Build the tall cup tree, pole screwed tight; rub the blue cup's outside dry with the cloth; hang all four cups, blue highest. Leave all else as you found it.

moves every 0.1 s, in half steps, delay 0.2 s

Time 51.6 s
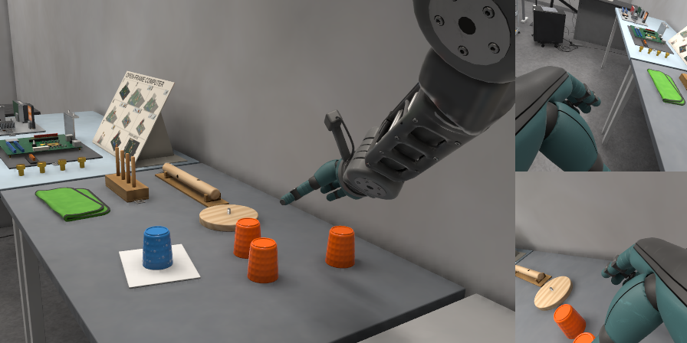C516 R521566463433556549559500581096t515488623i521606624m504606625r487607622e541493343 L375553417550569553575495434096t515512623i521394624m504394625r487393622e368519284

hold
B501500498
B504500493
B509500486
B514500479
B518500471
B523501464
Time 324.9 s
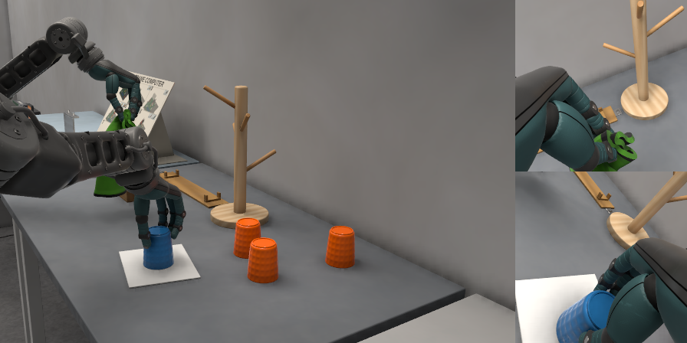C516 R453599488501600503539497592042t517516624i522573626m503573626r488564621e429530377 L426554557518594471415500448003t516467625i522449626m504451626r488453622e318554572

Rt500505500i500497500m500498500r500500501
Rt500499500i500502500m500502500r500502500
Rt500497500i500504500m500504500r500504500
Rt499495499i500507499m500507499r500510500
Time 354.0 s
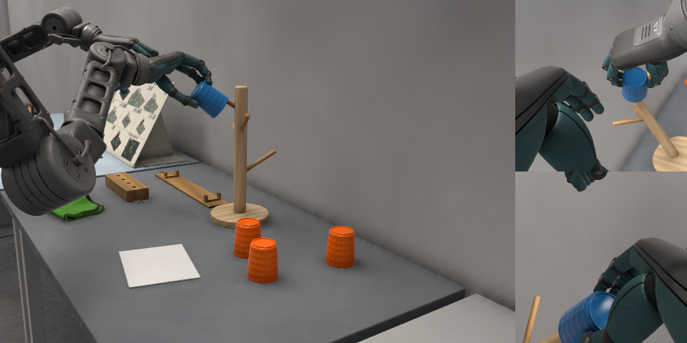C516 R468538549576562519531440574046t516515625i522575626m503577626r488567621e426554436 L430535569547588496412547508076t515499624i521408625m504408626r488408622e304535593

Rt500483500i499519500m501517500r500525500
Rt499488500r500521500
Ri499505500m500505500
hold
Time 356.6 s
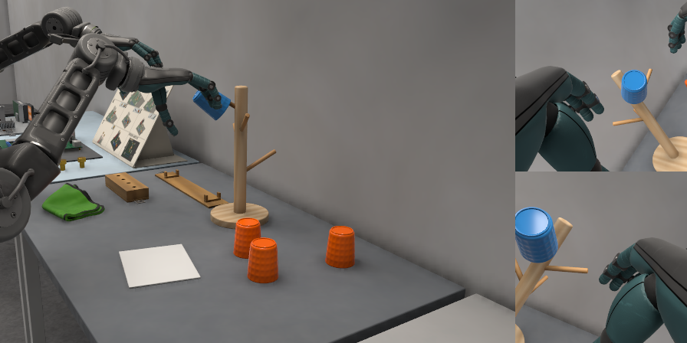C516 R470548513543587525582451531083t515498625i521595625m504596626r488595622e406561414 L430535569547588496412547508076t515499624i521408625m504408626r488408622e304535593

R540554447519518527500
R542556451519520527500
R542558453519520529500
R540560455517520529500
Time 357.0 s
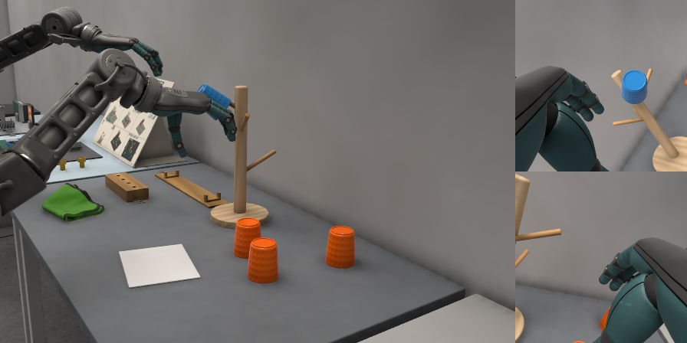C516 R477559502528590533593466514083t515498625i521595625m504596626r488595622e400561408 L430535569547588496412547508076t515499624i521408625m504408626r488408622e304535593

R542560455517518527500e490498490
R542560455519518527500e492498490
R540558455519520527500e494500494
R533550463515516523500
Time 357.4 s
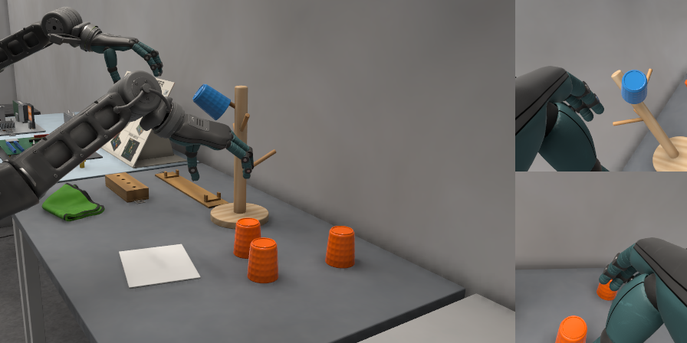C516 R485571494515590541599484498083t515498625i521595625m504596626r488595622e398561406 L430535569547588496412547508076t515499624i521408625m504408626r488408622e304535593

R525538473511512516500
R515520484
R504506494502504504500
hold
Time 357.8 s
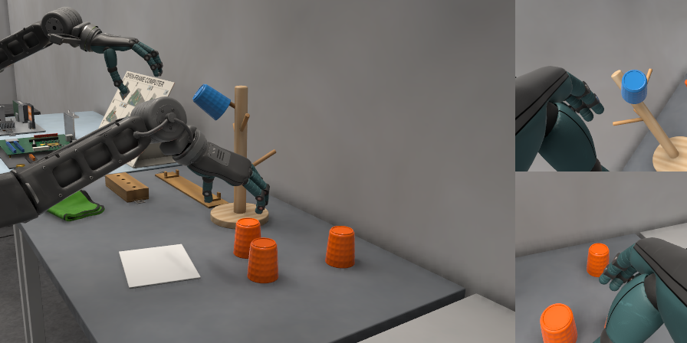C516 R491580487507587549599500487083t515498625i521595625m504596626r488595622e397561406 L430535569547588496412547508076t515499624i521408625m504408626r488408622e304535593

R500500502500500500500
hold
hold
R505508520
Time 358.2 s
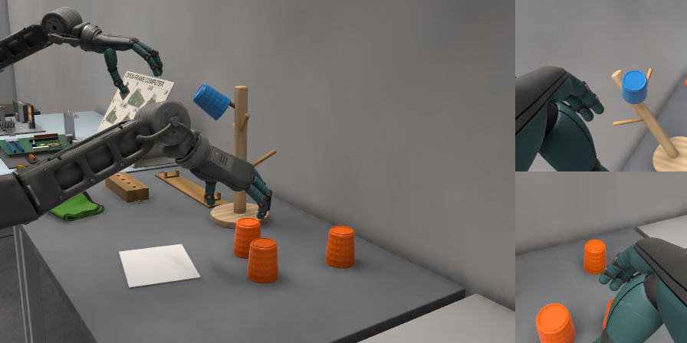C516 R491580487507587550599501486083t515498625i521595625m504596626r488595622e397561406 L430535569547588496412547508076t515499624i521408625m504408626r488408622e304535593

R513520540
R518530565
R520538571500500498500
R518546563
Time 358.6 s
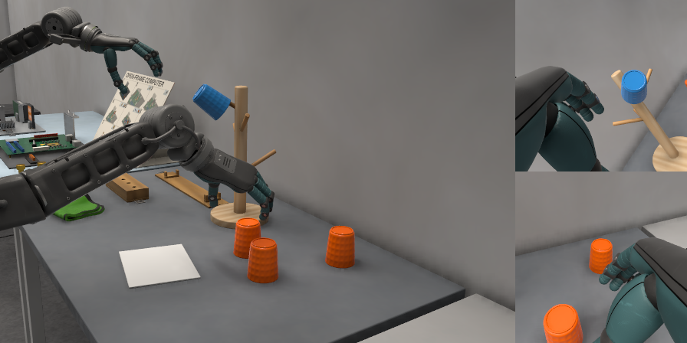C516 R493584494506587550599501486083t515498625i521595625m504596626r488595622e400562412 L430535569547588496412547508076t515499624i521408625m504408626r488408622e304535593

R512550546e519500527
R505552526e516498509
R504548512e506498502
R500540506e502498500
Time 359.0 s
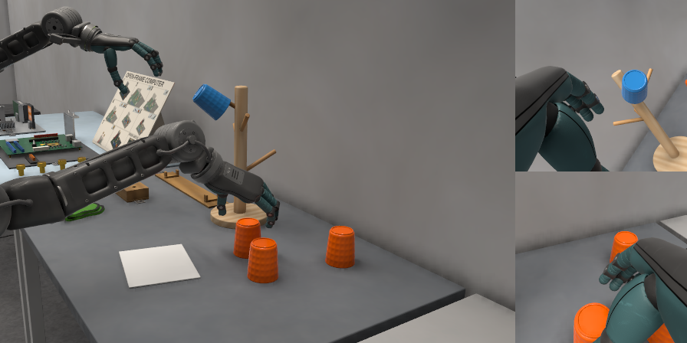C516 R496593504507587549599500486083t515498625i521595625m504596626r488595622e403562419 L430535569547588496412547508076t515499624i521408625m504408626r488408622e304535593

R500528506e506498496
R500516502e506498494
hold
hold
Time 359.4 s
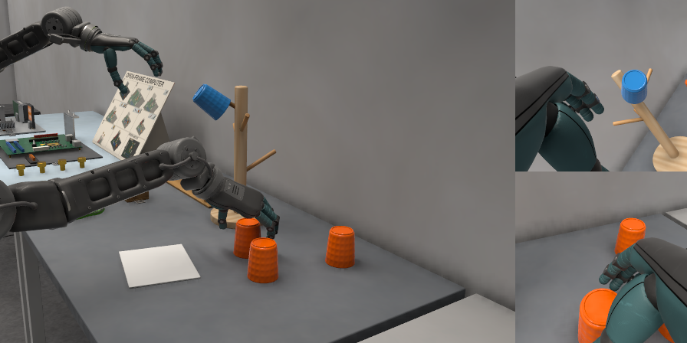C516 R496600505507587550599500486083t515498625i521595625m504596626r488595622e404562419 L430535569547588496412547508076t515499624i521408625m504408626r488408622e304535593

hold
Rt500504500i500495500m500496500r500495500
hold
Rt500504500i500496500m500496500
Rt500504500i500495500m500495500r500495500
